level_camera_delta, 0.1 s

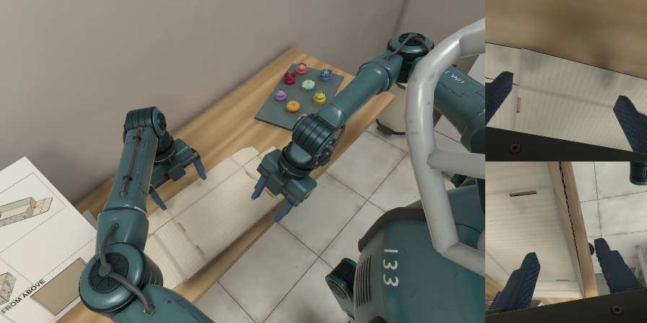R 2 599 317, -42 89 -17, 67 17 -73, 60. L -204 618 380, 11 99 -12, 75 0 67, 110. Base. Camera 1477, -7 80 59, 100 9 0

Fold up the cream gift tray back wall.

R499522501503502503500 L503501501 B500500500
